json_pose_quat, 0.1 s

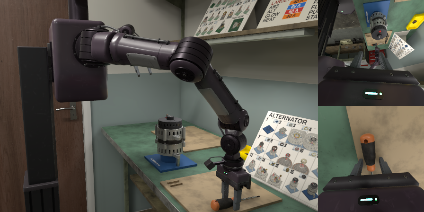R 465 -390 23, 0 0 -100, 1 100 0, 48. L 400 234 425, 0 -67 -74, 98 -14 13, 50. Base. Camera -93 -1052 494, 40 90 -17, 91 -41 0
{"right": {"position": [0.465, -0.390, 0.023], "rotation": [0.001, -0.004, -1.000, 0.000], "gripper": 0.048}, "left": {"position": [0.400, 0.234, 0.425], "rotation": [0.278, 0.720, 0.594, -0.228], "gripper": 0.050}, "base": [0.000, 0.000, 0.000]}

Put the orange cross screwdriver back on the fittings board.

{"right": {"position": [0.466, -0.391, 0.026], "rotation": [0.000, -0.004, -1.000, 0.000]}, "left": {"position": [0.400, 0.235, 0.426]}}
